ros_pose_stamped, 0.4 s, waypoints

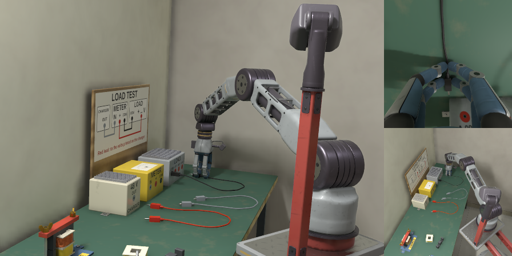R 1020 -173 17, 0 1 -100, -58 81 1, 0, tips 19 -8 148, 18 7 148, -18 14 147, -18 -15 146. Base. Camera -388 990 492, 78 -61 -16, -61 -79 6
pose: {position: {x: 1.0196, y: -0.1727, z: 0.0169}, orientation: {x: -0.305, y: 0.952, z: 0.005, w: 0.001}}
gripper: {position: 0.0000}
thumb: {thumb_x: 0.0186, thumb_y: -0.0081, thumb_z: 0.1477}
index: {index_x: 0.0184, index_y: 0.0071, index_z: 0.1481}
middle: {middle_x: -0.0184, middle_y: 0.0141, middle_z: 0.1466}
ring: {ring_x: -0.0184, ring_y: -0.0148, ring_z: 0.1464}
base: {forward: 0.0000, left: 0.0000, turn_left: 0.000}

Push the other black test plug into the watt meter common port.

pose: {position: {x: 1.0013, y: -0.1453, z: 0.0664}, orientation: {x: -0.305, y: 0.952, z: 0.004, w: 0.002}}
gripper: {position: 0.0004}
thumb: {thumb_x: 0.0186, thumb_y: 0.0151, thumb_z: 0.1350}
index: {index_x: 0.0184, index_y: -0.0246, index_z: 0.1284}
middle: {middle_x: -0.0184, middle_y: -0.0140, middle_z: 0.1316}
ring: {ring_x: -0.0184, ring_y: 0.0131, ring_z: 0.1318}
